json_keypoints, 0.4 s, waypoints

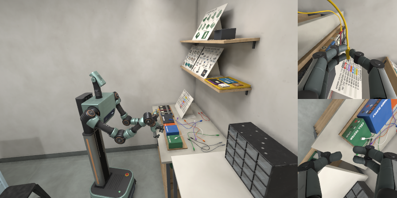R 644 -94 1030, 31 40 -86, 38 78 50, 21, tips 0 -19 129, 12 19 131, -12 19 131. L 500 481 950, -5 99 -16, -6 16 99, 3, tips 0 12 145, 12 -9 147, -12 -8 146. Base. Camera 869 -1226 1800, -24 90 -35, 97 23 -8
{"right": {"points": [605.9, -141.6, 1133.8, 635.9, -110.1, 1020.1, 651.3, -78.0, 1040.5], "thumb": [0.0, -19.4, 129.4], "index": [11.5, 18.8, 130.9], "middle": [-11.5, 18.6, 130.7]}, "left": {"points": [505.8, 362.3, 970.2, 499.5, 482.4, 961.7, 500.8, 478.7, 939.3], "thumb": [0.0, 11.6, 145.1], "index": [11.5, -8.5, 146.7], "middle": [-11.5, -8.0, 146.4]}, "base": [0.0, 0.0, 0.000]}

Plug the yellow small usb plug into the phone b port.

{"right": {"points": [605.9, -141.6, 1133.9, 635.9, -110.1, 1020.2, 651.3, -78.0, 1040.5], "thumb": [0.0, -19.3, 129.5], "index": [11.5, 18.8, 130.4], "middle": [-11.5, 18.4, 130.5]}, "left": {"points": [492.1, 367.7, 901.0, 489.6, 487.9, 895.1, 488.1, 485.3, 875.4], "thumb": [0.0, -2.2, 139.0], "index": [11.5, 2.6, 141.6], "middle": [-11.5, 3.1, 141.4]}}
